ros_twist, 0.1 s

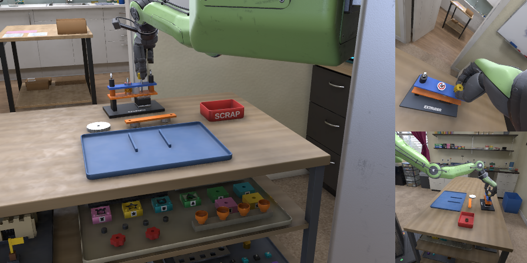R 662 -476 974, 0 0 -100, 69 -72 0, 12, tips 14 33 124, 24 61 126, 7 59 125, -10 43 56. Base. Camera -135 445 1245, 51 -78 -36, -84 -54 -1

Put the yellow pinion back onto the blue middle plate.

twist: {linear: {x: 0.001, y: -0.001, z: -0.035}, angular: {x: 0.00, y: 0.00, z: 0.00}}
gripper: {position: 0.000}
thumb: {thumb_x: -0.008, thumb_y: -0.048, thumb_z: 0.014}
index: {index_x: 0.006, index_y: 0.039, index_z: 0.014}
middle: {middle_x: 0.000, middle_y: 0.000, middle_z: 0.000}
ring: {ring_x: 0.000, ring_y: 0.000, ring_z: 0.000}
cmd_vel: {linear: {x: 0.000, y: 0.000}, angular: {z: 0.00}}
